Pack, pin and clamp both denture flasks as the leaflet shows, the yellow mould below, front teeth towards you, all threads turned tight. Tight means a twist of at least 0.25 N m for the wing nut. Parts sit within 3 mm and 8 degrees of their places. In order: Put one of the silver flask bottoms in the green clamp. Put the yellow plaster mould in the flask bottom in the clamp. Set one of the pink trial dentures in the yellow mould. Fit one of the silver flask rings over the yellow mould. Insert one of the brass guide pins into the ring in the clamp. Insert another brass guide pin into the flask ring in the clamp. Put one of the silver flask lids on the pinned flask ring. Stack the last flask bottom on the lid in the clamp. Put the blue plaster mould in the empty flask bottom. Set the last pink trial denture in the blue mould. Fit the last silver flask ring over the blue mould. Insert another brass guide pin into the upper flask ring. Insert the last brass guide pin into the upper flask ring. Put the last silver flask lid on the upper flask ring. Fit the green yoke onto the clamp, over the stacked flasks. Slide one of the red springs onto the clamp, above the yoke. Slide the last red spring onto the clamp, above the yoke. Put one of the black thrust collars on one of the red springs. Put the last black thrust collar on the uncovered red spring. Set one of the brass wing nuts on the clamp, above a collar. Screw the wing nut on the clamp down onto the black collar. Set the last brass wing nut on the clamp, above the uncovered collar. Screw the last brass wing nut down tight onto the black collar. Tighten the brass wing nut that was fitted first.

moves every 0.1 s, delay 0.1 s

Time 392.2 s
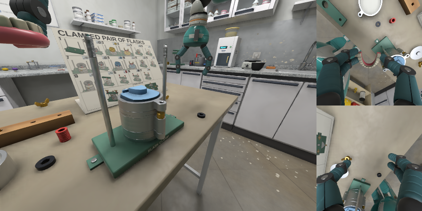C524 R532514359499600500596501474088t500447645i512552647m488552647e592451313 L470493268500600500507500600048t500533645i512467646m488469646e402431231 E468524

L525478542500532500500
L526493546500530500500
L526506546501528500500
L522523541501523500500
L517537534501518500500
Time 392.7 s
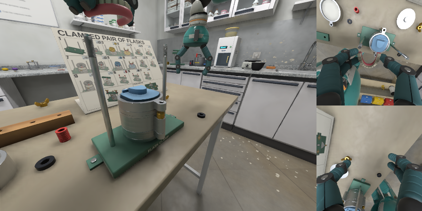C524 R532514359499600500596501474088t500447645i512552647m488552647e592451312 L484487291500600499560501580048t500533645i512467646m488469646e420434246 E468524

L511543523501511500500
L506543513501505500500
L502533505
L500521501
L500510500501500500500
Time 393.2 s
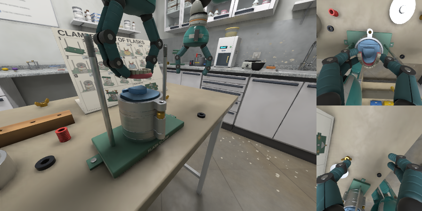C524 R532514359499600500596501474088t500447645i512552647m488552647e592451312 L488507299500600499570500571048t500533645i512467646m488469646e428446254 E468524

hold
hold
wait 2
L499504499
L499508499
L499509499
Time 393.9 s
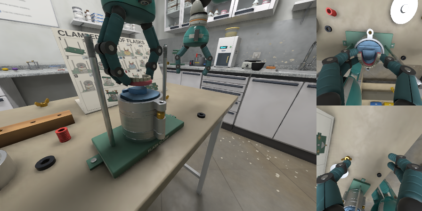C524 R532514359499600500596501474088t500447645i512552647m488552647e592451312 L488510299500600500570500571048t500533645i512467646m488469646e428448255 E468524

L500507499
L500506500
L500505500
L500504500
L500504500
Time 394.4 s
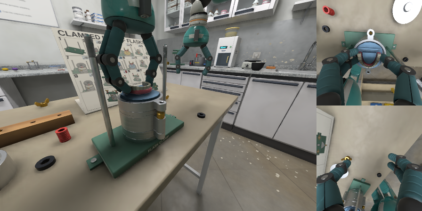C524 R532514359499600500596501474088t500447645i512552647m488552647e592451312 L488513299500600500570500571048t500533645i512467646m488469646e427450255 E468524

hold
L500501500
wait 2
Lt500496500i500504500m500503500
Lt500500501i500501500m500501500
Lt500501500i500498500m500498500
Lt500502500i500497500m500497500
Lt500503499i500496500m500496500
Lt500506500i500495500m500494500
Lm500493500
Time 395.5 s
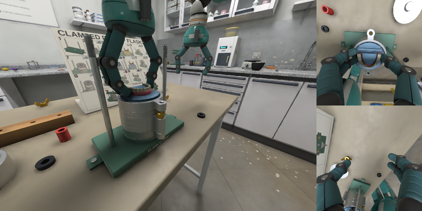C524 R532514359499600500596501474088t500447645i512552647m488552647e592451312 L488514299500600500570500571053t500535645i512464647m488466646e427451255 E468524

Lm500495500
Li500499500m500498500
hold
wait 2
L500494500
L500486500
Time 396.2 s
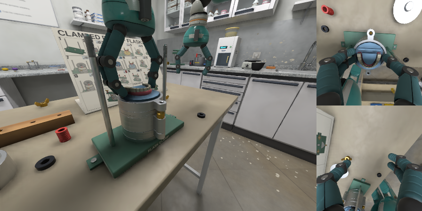C524 R532514359499600500596501474088t500447645i512552647m488552647e592451312 L488514299500600500570500571063t500540646i512461647m488461646e427451255 E468524

L500475500e503483497
L500466500
L500459500
L500459499
L500466500
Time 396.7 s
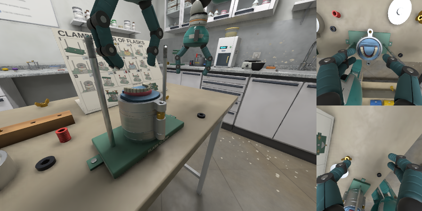C524 R532514359499600500596501474088t500447645i512552647m488552647e592452312 L488499299500600500570500571063t500540646i512461647m488461646e428442253 E468524

L500478500
L501490500
L500497500
hold
hold
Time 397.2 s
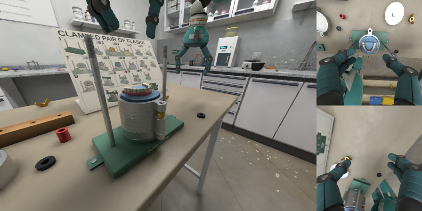C524 R532514359499600500596501474088t500447645i512552647m488552647e592452312 L488489299500600500570500571063t500540646i512461647m488461646e430437252 E468524

L496492498500501500500t500504500i500496500m500496500
L491487495500503500500t500513500i500487500m500488500
L480493490500505500500t500519500i500479500m500480500
L468504484500507500500t500519500i500480500m500480500
L458516480500510500500t500513500
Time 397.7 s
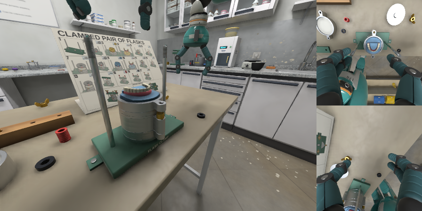C524 R532514359499600500596501474088t500447645i512552647m488552647e592452312 L481486296500600500574500567092t500555646i512446647m488446647e425436249 E468524

L453526476500512500500
L451530474500512500500
L451531474500513501500
L453532473499514501500
L454533472499515500500e462518463
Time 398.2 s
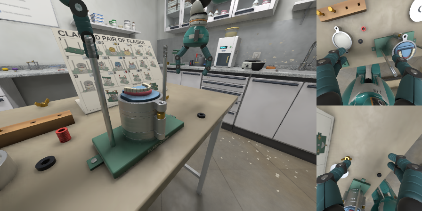C524 R532514359499600500596501474088t500447645i512552647m488552647e592452312 L456500282500600501588500548110t500564646i512437647m488437647e400445236 E468524

L454534472499516500500e466517460
L456536473500516501500
L464537478500514501500
L472538483499511500500
L483530490500507500500
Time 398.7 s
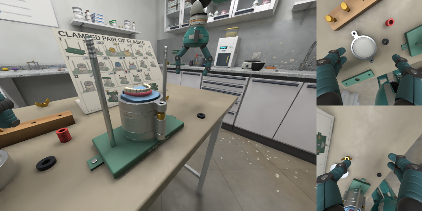C524 R532514358499600500596501474088t500447645i512552647m488552647e592452313 L433520268500600500598500521110t500564646i512437647m488437647e383455215 E468524

L493521495500503500500
L498510498
L500503500
hold
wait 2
L501508500
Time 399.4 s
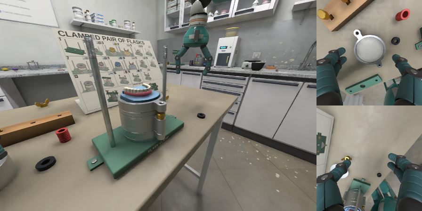C524 R532514359499600500596501474088t500447645i512552647m488552647e592452312 L430528266500600500599500517110t500564646i512437647m488437647e380461211 E468524

L502518499
L501523499
L500522499
L500517500
L500510500
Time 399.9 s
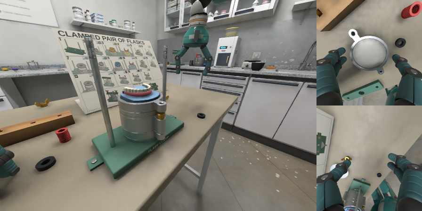C524 R532514359499600500596501474088t500447645i512552647m488552647e592452312 L430537266500600500599500517110t500564646i512437647m488437647e380466211 E468524

L500505500
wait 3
Lt500495500i500504500m500505500
hold
Li500504500m500505500
Lt500498500i500504500m500505500
Lt500498500i500504500m500505500
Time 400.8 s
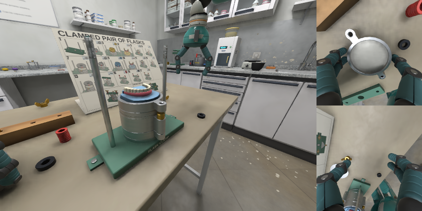C524 R532514359499600500596501474088t500447645i512552647m488552647e592452312 L430539266500600500599500517100t500560646i512442647m488443647e380467212 E468524

Li500504500m500505500
Lt500497500i500505500m500505500
Lt500497500i500505500m500505500
Lt500497500i500505500m500505500
Lt500497500i500505500m500501500
Lt500501500i500505500
Lt500495500i500504500m500505500
Lt500484500i500511500m500514500
Lt500472498i500519499m500521499
Lt500470498i500521499m500522499
Lt500469497i500524498m500524498
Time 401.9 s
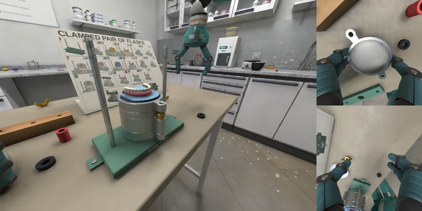C524 R532514359499600500596501474088t500447645i512552647m488552647e592452312 L430540266500600500599500517086t500554646i512450646m488451646e380467212 E468524

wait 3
L500495500e500493501
L500488500
L502480502
L504472504500501500500
L510464510500502500500
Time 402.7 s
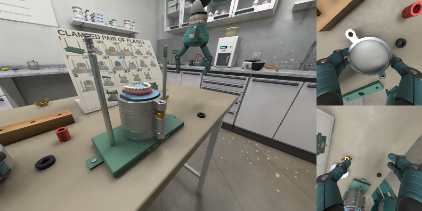C524 R532513359499600500596501474088t500447645i512552647m488552647e592451312 L430534266500600500599500517086t500554645i512450646m488451646e380463212 E468524

L517456517500503500500
L524452522499505500500
L527451525499506500500
L530453526500507500500
L532454527500508500500e529476531
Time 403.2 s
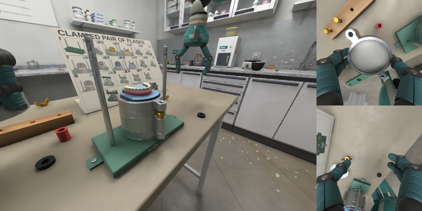C524 R532514359499600500596501474088t500447645i512552647m488552647e592451312 L440511276500600500600500510086t500554645i512450646m488451646e387453223 E468524

L533456527500508500500e533474530
L535458528501507500500
L538465529501505500500
L542471530500501500500
L547487528500494500500
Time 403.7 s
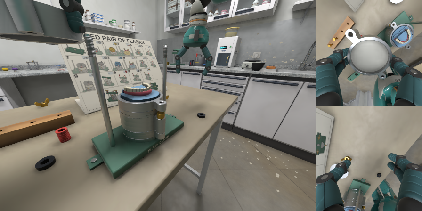C524 R532514359500600500596501474088t500447645i512552647m488552647e592452313 L459488291500600500600500497086t500554645i512450646m488451646e406441240 E468524

L550503524501489500500
L546518513501489500500
L539527501501491500500
L528535493501493500500
L519538490500496500500
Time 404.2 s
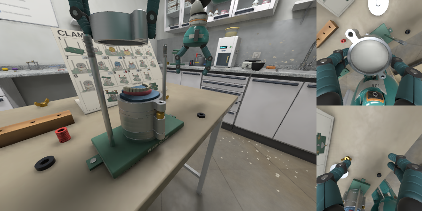C524 R532514359499600500596501474088t500447645i512552647m488552647e592451312 L484491300499600500599501512086t500554645i512450646m488451646e427441252 E468524

L510531493
L503521497
L501510499501500499500
hold
hold
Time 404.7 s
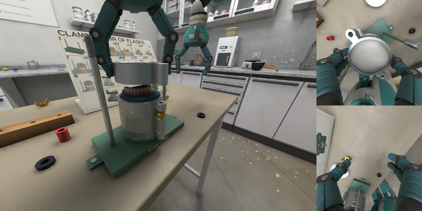C524 R532514359499600500596501474088t500447645i512552647m488552647e592451312 L490506297500600500599500515086t500554645i512450646m488451646e428448255 E468524

hold
hold
L499504500
L499508499
L499508499
L499507500
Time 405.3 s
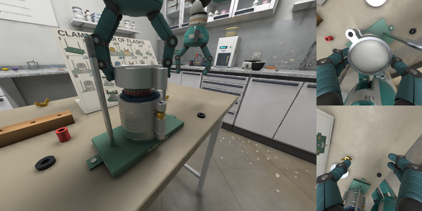C524 R532514359499600500596501474088t500447645i512552647m488552647e592451312 L489508297500600500599500516086t500554645i512450646m488451646e427449255 E468524

L499510500
L500512500
L501509500
L501505500
L500502500
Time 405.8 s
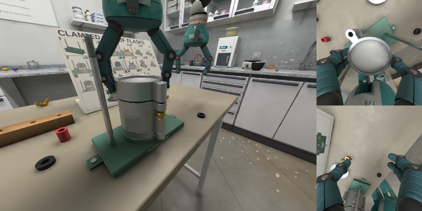C524 R532514359499600500596501474088t500447645i512552647m488552647e592451312 L489513297500600500599500516086t500554645i512450646m488451646e427451255 E468524

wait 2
L499501500t500484500i500512500m500512500
Lt500499500i500500501m500500501
Lt500501500i500498500m500498500
Lt500502500i500497500m500497500
L500501500t500503500i500497500m500497500
Lt500506500i500493500m500493500
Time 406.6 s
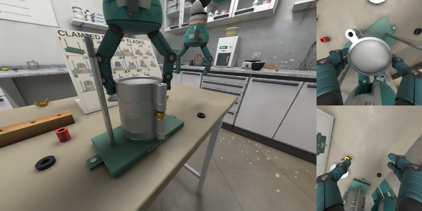C524 R532514359499600500596501474088t500447645i512552647m488552647e592452312 L489514297500600500599500516092t500557645i512448647m488448647e427452255 E468524

Lt500507500i500493500m500492500
Lt500504500
Lt500501500
Lt500499500
Lt500499500
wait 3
L500496500
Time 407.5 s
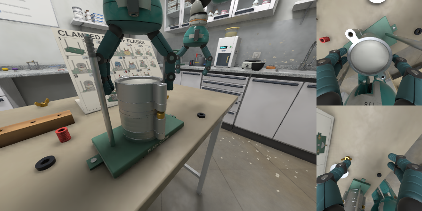C524 R532514359499600500596501474088t500447645i512552647m488552647e592451312 L489514297500600500599500516104t500561645i512441647m488440647e427452255 E468524

L500491500
L500485500
L500482500
L500484500
L500488500
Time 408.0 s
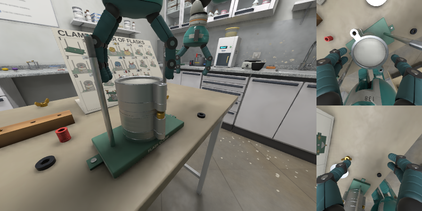C524 R532514359499600500596501474088t500447645i512552647m488552647e592451312 L489507297500600500599500516104t500561645i512441647m488440647e427449255 E468524

hold
L500498500
hold
hold
L495491500t500491500i500508500m500508500
L487484500500498500500t500488500i500512500m500512500
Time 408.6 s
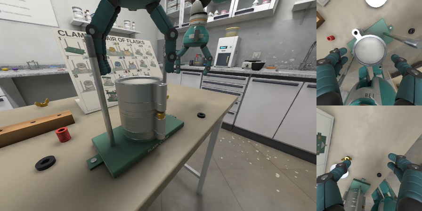C524 R532514359499600500596501474088t500447645i512552647m488552647e592451312 L489504297500600500599500515104t500561645i512441647m488440647e427447254 E468524

L472486499500495500500t500489500i500512500m500512500
L457494497500491500500t500493500i500512500m500512500
L446501496499488500500t500496500i500512500m500512500e462498479
L441505496499486500500t500496500i500512500m500512500
L439509495500485500500t500494500i500512500m500512500
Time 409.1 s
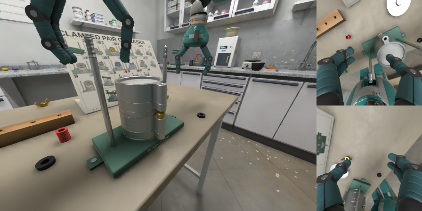C524 R532514359499600500596501474088t500447645i512552647m488552647e592452312 L468500296500600500595500530072t500548645i512459647m488459647e414445247 E468524

L439512495500485501500t500491500i500512500m500512500
L440513495500485501500t500491500i500512500m500512500
L441514495500485500500t500488500i500511500m500512500
L441516494499485500500t500488500i500506500m500505500
L442518494499485500500t500488500i500505500m500505500
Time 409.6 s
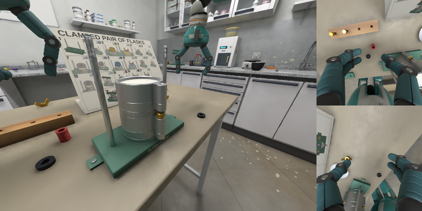C524 R532514359499600500596501474088t500447645i512552647m488552647e592451312 L435507293500600500583500556042t500535646i512476647m488476647e395449232 E468524

L450522495500487500500t500495500i500501500m500501500
L460525497500490501500t500495498i500507498m500508498
L475522498500494501500t500497500i500501500m500501500
L488517499t500496499i500503499m500503499e497504496
L496510500t500489497i500507498m500507498
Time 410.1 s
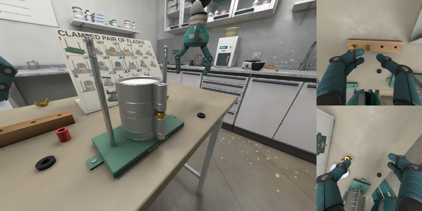C524 R532514359499600500596501474088t500447645i512552647m488552647e592452312 L413519291500600500571500571027t500525645i512481646m488481646e386455222 E468524

Lt500500501i500499500m500499500
L500501500500499500500t500496499i500502499m500503499
Lt500503502i500495502m500495502
Li500496501
Lm500496501
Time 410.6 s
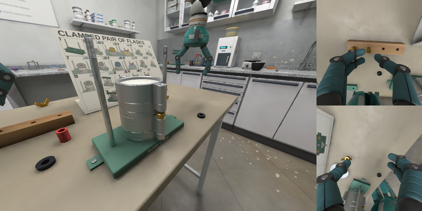C524 R532514359499600500596501474088t500447645i512552647m488552647e592452312 L413521291500600500570500571022t500521645i512482646m488482646e386456222 E468524

hold
hold
L502507499
L503514499
L503519499
L502518500
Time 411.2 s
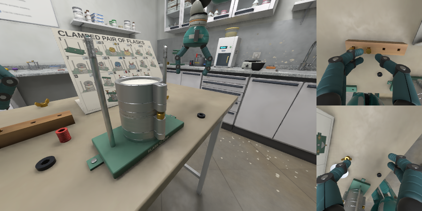C524 R532514359499600500596501474088t500447645i512552647m488552647e592452312 L413524291500600500570500571026t500522645i512479646m488479646e386457222 E468524

L501513500
L500508500
L500504500
hold
hold
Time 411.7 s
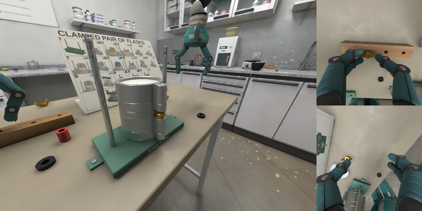C524 R532514359499600500596501474088t500447645i512552647m488552647e592452312 L414530291500600500570500571026t500522645i512479646m488479646e386460222 E468524

L499500500
L499500501
L499500501
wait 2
Lt500495500i500505500m500505500
hold
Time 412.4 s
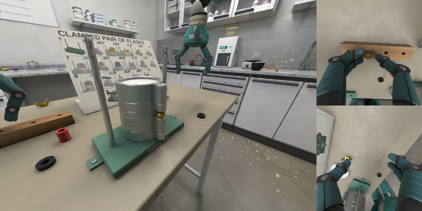C524 R532514359499600500596501474088t500447645i512552647m488552647e592452312 L413530291500600500570500571026t500522645i512479646m488479646e386460222 E468524

Lt500495500
Lt500495500i500505500m500505500
Lt500495500i500505500m500505500
Lt500495500i500505500m500505500
Lt500495500i500505500m500505500
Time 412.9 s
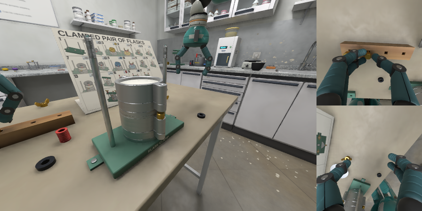C524 R532514359499600500596501474088t500447645i512552647m488552647e592452312 L413530291500600500570500571011t500514645i512486647m488486647e386460222 E468524

Lt500495500i500505500m500505500
Lt500499500i500501500m500501500
Lt500496498i500503498m500503498
Lt500493496i500505497m500505497
Lt500490495i500507497m500507497
Lt500491496
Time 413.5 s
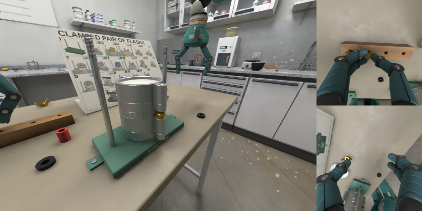C524 R532514359499600500596501474088t500447645i512552647m488552647e592452312 L413530291500600500570500571005t500511645i512489646m488489646e386460222 E468524

hold
Li500507498
hold
hold
L500494500
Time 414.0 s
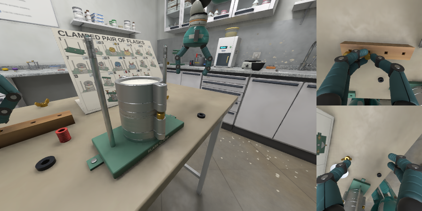C524 R532514359499600500596501474088t500447645i512552647m488552647e592452312 L413530291500600500570500571004t500510645i512489646m488489646e386460222 E468524

L500488500
L500479500
L501472500
L503465500
L509462501
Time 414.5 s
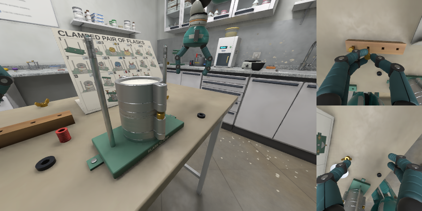C524 R532514359499600500596501474088t500447645i512552647m488552647e592452312 L414520291500600500570500571004t500510645i512489647m488489646e386457222 E468524

L524463503500498500500
L540466504500496500500
L552470504500495500500
L557474504500494500500e524480523
L559478503500494500500
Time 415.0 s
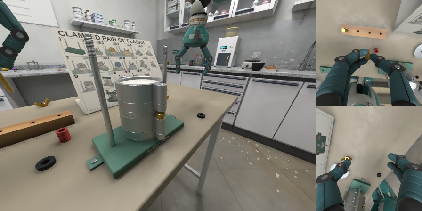C524 R532514359499600500596501474088t500447645i512552647m488552647e592452312 L433501293500600500566500576004t500510645i512489647m488489646e392447228 E468524

L560480503500494500500
L561481502500494500500
L561482501500493499500
L562485498500493499500
L562488495500493500500
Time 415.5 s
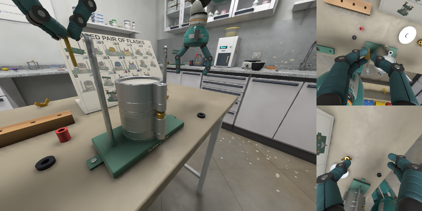C524 R532514359499600500596501474088t500447645i512552647m488552647e592452312 L466490294500600500555500583004t500510645i512489647m488489646e409438241 E468524

L561491491500492500500
L559496488500492499500
L550505488500493499500
L538513490500495499500e525498508
L521517494500497499500i500508497
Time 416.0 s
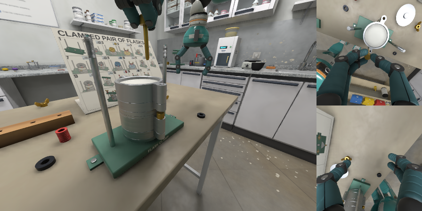C524 R532514359499600500596501474088t500447645i512552647m488552647e592452313 L497489288500600500544501590004t500510645i512489647m488489646e431433250 E468524

L508517497
L501511499
L500503500
hold
hold
hold
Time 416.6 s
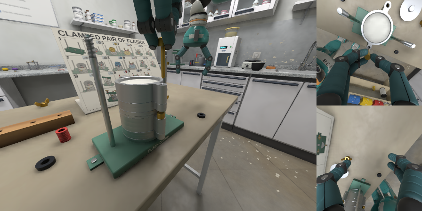C524 R532514359499600500596501474088t500447645i512552647m488552647e592452312 L500495287500600500542500591004t500510645i512490646m488489646e434434252 E468524

L499502502499500501500
L499503503497500502500
L500504502
L500505500499500501500
L500506500
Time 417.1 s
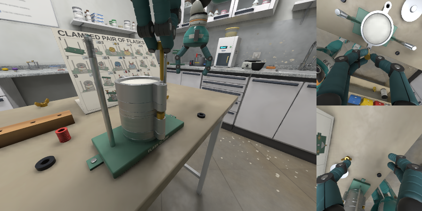C524 R532514359499600500596501474088t500447645i512552647m488552647e592452312 L500496288498600497542503591004t500510645i512490646m488489646e436435253 E468524

L500508500
L500512500
L500516500
L500518500
L500518500
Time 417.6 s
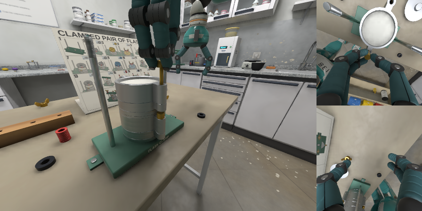C524 R532514359499600500596501474088t500447645i512552647m488552647e592452312 L500503288498600497542504591004t500510645i512490646m488489646e436438254 E468524

L499513500
L500507500
hold
L500501500
hold
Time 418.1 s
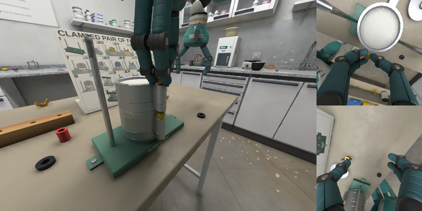C524 R532514359499600500596501474088t500447645i512552647m488552647e592452312 L500508288498600497542504591004t500510645i512490646m488489646e435441255 E468524

hold
Lt500496499i500504498m500503499
Lt500499500i500501500m500501500
Lt500501500i500498500m500498500
Lt500502500i500497500m500497500
Lt500504500i500496500m500496500
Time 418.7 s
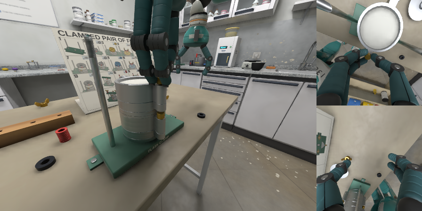C524 R532514359499600500596501474088t500447645i512552647m488552647e592452312 L500508288498600497542504591006t500512645i512489647m488489647e435441255 E468524

Lt500509500i500491500m500492500
Lm500492500
Lm500495500
Li500498500
hold
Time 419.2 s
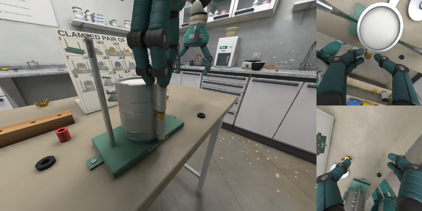C524 R532514359499600500596501474088t500447645i512552647m488552647e592452312 L500508288498600497542504591024t500520645i512480647m488480646e435441255 E468524

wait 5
L500495500
L499488500
L496478499
L491471497500501500500
L478467492500504500500
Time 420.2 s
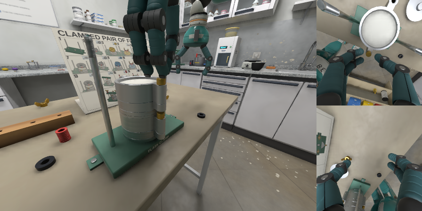C524 R532514359499600500596501474088t500447645i512552647m488552647e592452312 L499502287498600497542504591025t500521645i512479647m488480647e435438254 E468524

L463466488500506500500
L450473488500509500500
L444483489500513500500
L442496493500516500500
L440506497500517500500
